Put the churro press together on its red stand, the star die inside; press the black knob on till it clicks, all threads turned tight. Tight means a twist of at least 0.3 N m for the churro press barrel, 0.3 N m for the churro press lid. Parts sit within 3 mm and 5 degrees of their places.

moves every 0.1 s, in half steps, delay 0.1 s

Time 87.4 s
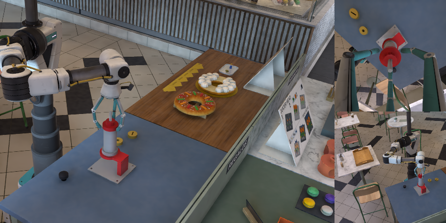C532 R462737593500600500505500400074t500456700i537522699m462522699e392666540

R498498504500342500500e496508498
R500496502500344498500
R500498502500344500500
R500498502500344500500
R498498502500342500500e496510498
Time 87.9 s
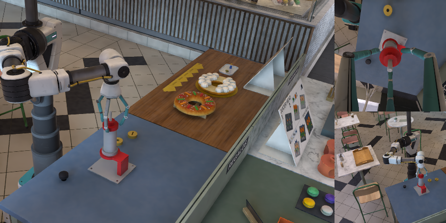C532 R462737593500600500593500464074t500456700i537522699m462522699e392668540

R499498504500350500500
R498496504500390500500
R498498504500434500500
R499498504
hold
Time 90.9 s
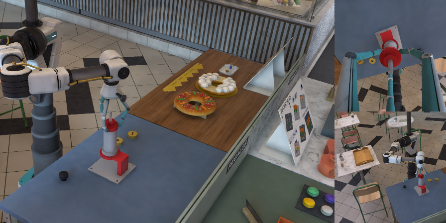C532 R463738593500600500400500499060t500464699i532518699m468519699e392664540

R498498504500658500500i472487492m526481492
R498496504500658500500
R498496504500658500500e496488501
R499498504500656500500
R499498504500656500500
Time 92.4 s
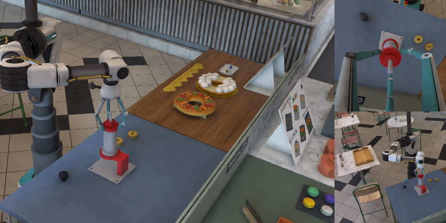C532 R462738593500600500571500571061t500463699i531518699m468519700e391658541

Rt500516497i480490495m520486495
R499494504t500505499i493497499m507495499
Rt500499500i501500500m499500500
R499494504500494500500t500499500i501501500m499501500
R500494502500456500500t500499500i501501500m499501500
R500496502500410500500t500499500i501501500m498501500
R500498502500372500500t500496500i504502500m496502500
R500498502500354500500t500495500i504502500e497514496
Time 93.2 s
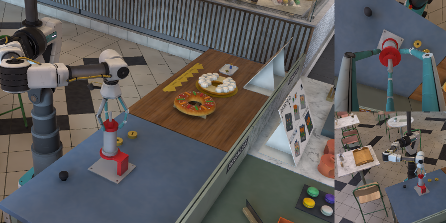C532 R463738593500600500542500591068t500460699i534520699m465520700e391660541

R498498502498348500500t500497500
R498498504498346500500
R498498504498344500500
R498498504500344500500i501500500e498512498
R500498502500344500500
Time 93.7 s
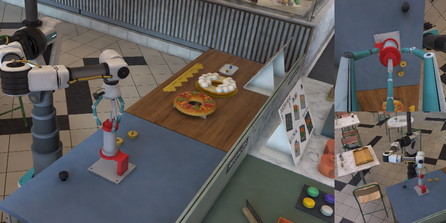C532 R463738593500600500445500583073t500457699i537522699m462521700e392662541

R498498502500346500500
R498498502500346500500
R499498504500344500500e495508495
R499498504500344500500
R499498504500344500500
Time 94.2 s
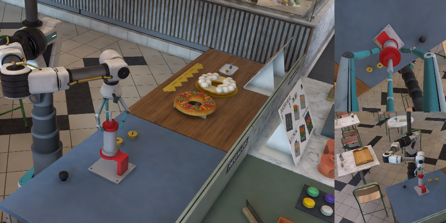C532 R462738593500600500400500495074t500457699i538521699m462521700e392663540

R498498504500344500500
R498498502500344498500
R498496502500344498500e494510497
R498496502500344500500
R499496504500344500500
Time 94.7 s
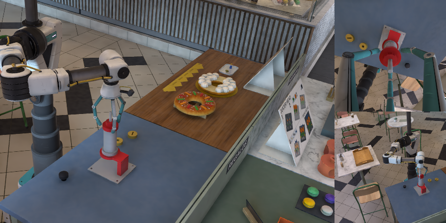C532 R462738593500600500462500407074t500457699i538521699m462521700e392666540

R499498504500344500500e496506498
R499498504500346500500
R500498502500346500500
R499498504500346500500
R500498502500344500500
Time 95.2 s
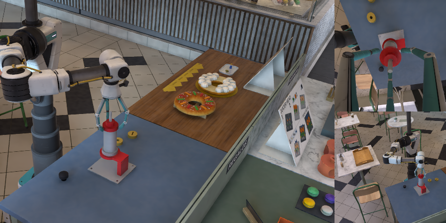C532 R462738593500600500551500414074t500457699i538521699m462521700e392667540

R498498504500344500500e496510498
R498498504500344500500
R498496504500344500500
R500496502500352500500e493506495
R500498502500390500500
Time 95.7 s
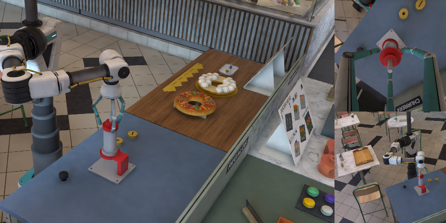C532 R462738594500600500600500500074t500457699i538521699m462521700e392669540

hold
R498498504500472500500
R499498504
hold
hold
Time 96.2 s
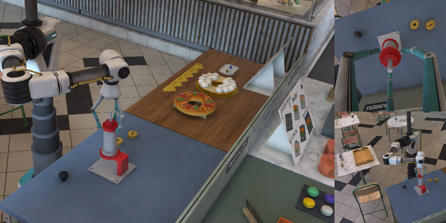C532 R462738593500600500596500528074t500457699i538521699m462521700e392669540

R498500502t500502500i498499500m503499500
Rt500505500i496498500m505498500
Ri496498500
Rt500505500i496498500m504497499
Rt500504500i496498500m504497499
R498498504500508500500t500505500i496498500m500499500
R498498504500546500500t500502500m504498500
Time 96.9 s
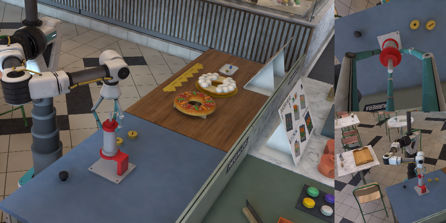C532 R462738593500600500596500528063t500463699i533519699m467519699e392669540

R499498504500590500500t500506499i491495498m510494498
R499500504498626500500m511493498e494496497
R499500504498646500500m509493498
R499498504500652500500t500506499
R499498504500656500500e496496499
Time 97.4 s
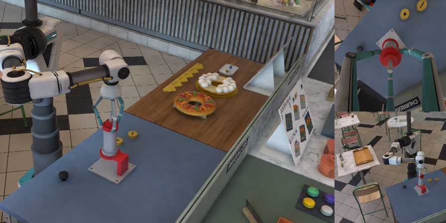C532 R462738593500600500589500455062t500463699i532518699m467519699e392668540

R499498504500656500500
R499498504500656500500e494490499
R499498504500656500500
R499498504500656500500
R499498504500656500500
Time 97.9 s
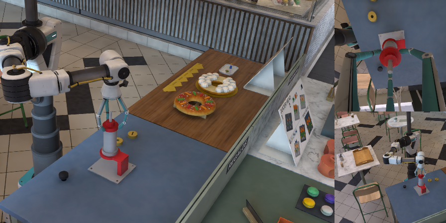C532 R462738594500600500507500400062t500464699i533518699m467519699e392667540

R499498504498656500500e496492499
R499498504498656500500
R500498502498656500500i491497499m509494498
R500498502500656500500e494492499
R498498502500656500500
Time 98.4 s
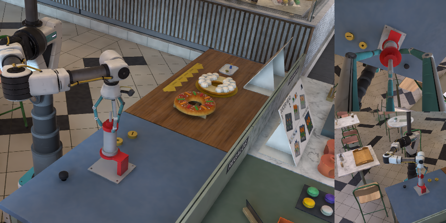C532 R463738594500600500424500435062t500464699i533519699m468519699e392665540

R498498502500656500500
R498498502500656500500e494494499
R498498502500656500500
R498498502500648500500
R498498504500610500500
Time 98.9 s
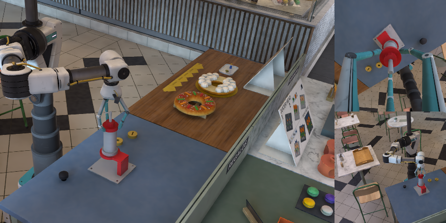C532 R463738593500600500405500532062t500464699i532519699m467519699e392664540

R498498504500566500500
hold
Ri489499499m507493499
hold
Ri488501498m507492498
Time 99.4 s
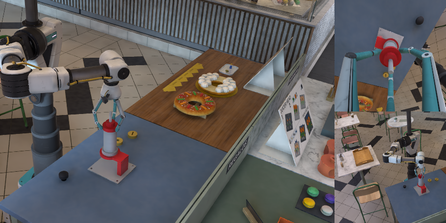C532 R463738593500600500424500565061t500463699i534517699m469520699e392663540

R498498502500506500500t500510498i483498497m511489497
R498498502500526500500t500523494i467489491m527480491e494492499
R498498502500550500500t500537488i451479481m544470481
R498498504500570500500t500541486i447476477m549467477
R498498504500578500500i446476477
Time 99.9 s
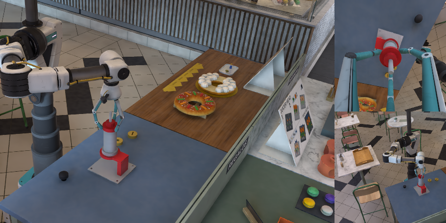C532 R463739593500600500433500575059t500466698i532517699m469520699e391662540

R498496504500562500500t500539487
Ri444480478m546464478
Ri440485477m541460478
Ri438488477m539457478
Ri438489477m538456478
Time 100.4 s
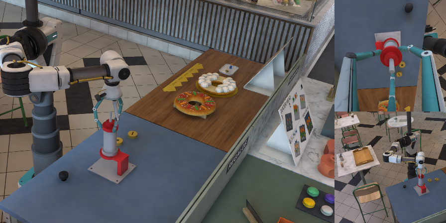C532 R463739593500600500457500590059t500466698i537511699m475524699e392662541

Ri437490476m538454477
Rt500530491i450486483m535468484
Rt500510498i483496497m511488497
R494494503t500499500i501500500m499500500
Rt500499500i501501500m499500500
R494490501t500499500i501502500m498500500
R498478502t500499500i502503500m499500500
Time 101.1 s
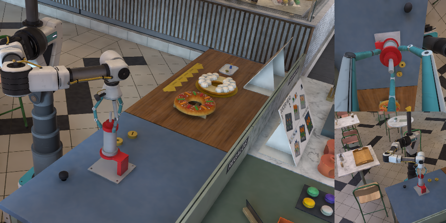C532 R463738593500600500459500591064t500462698i538511699m473526699e391662540

R499458504t500496500i504505500m494501500
R499426504t500493501i502507501m490499500
R498396504i500507501m491498500
R488376496i498505500m495497500
R473372488i498503500e466454500
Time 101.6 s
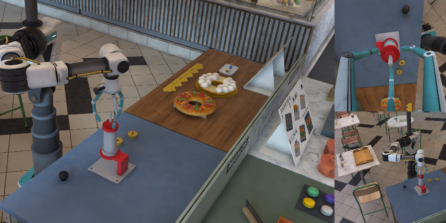C532 R462727593500600500460500592077t500455699i541520700m462525699e390657541

R441398470m499498500
R411432454i500501500
R390480443
R385522439
R394562444
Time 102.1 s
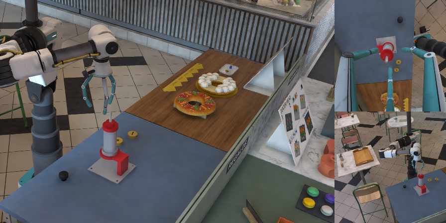C532 R449712586501600500460500592077t500455699i539522700m461523699e374656537

R407590452
R424610464
R435622469
R443628474
R447632475
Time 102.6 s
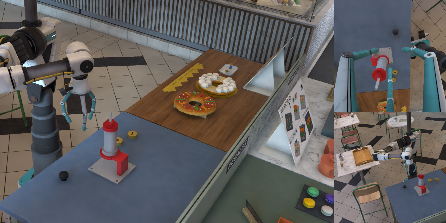C532 R433731577500600500460500592077t500455699i539522700m461523699e355669533

R449634475
R451634475
R450634477
R452634478
R456634480
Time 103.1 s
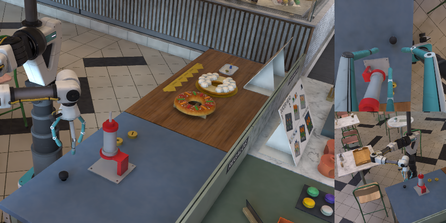C532 R422760571500600500460499592077t500455699i539522700m461523699e343678533

R464632483
R473618488e486516500
R483598494e500508500
R490572499
R494550501
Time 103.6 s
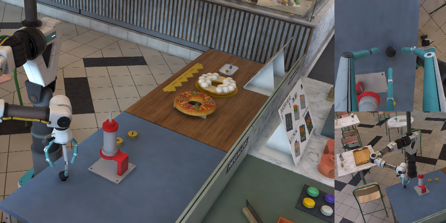C532 R418781569500600501460499592077t500455699i539522700m461523699e341681534

R496530501
hold
hold
hold
hold
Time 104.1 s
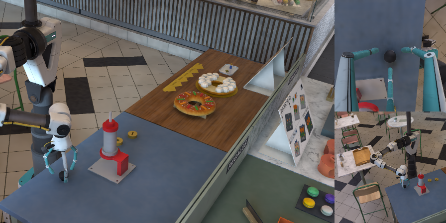C532 R417786568500600500460500592077t500455699i539522700m461523699e342681533

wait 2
R500500502t500505500i495498500m504498500
R500504502
R500506502t500505500m504498500
R498506502t500505500i496497500m504498500
Rt500505500i496497500m504497500
Rt500505500i496497500m504497500
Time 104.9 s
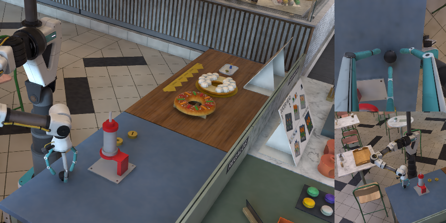C532 R417788568500600500460500592064t500462699i533519700m466520699e343682533

Rt500505500i495498500m504497500
Rt500505500i495498500m504498500
Rt500505500i495497500m504498500
Rt500505500i495497500m504498500
Rt500505500i495497500m504498500
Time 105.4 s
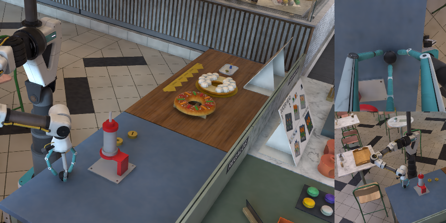C532 R417788568500600500460500592047t500471699i525515700m473516699e342682533

Rt500505500i495497500m504498500
Rt500505500i495497500m504498500
Rt500505500i495497500m504498500
Rt500500499i499500500m504498500
Rt500506498i492495497m507496498
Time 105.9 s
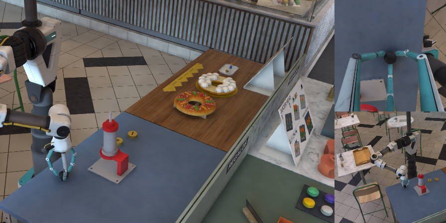C532 R417788568500600500460500592037t500476700i521512700m477513700e342682533

Rt500519494i476485491m523487492
R500496502t500526491i468481486m530483487
R499482504t500524492m530483488
R501460504m530482488
R507426507t500522493
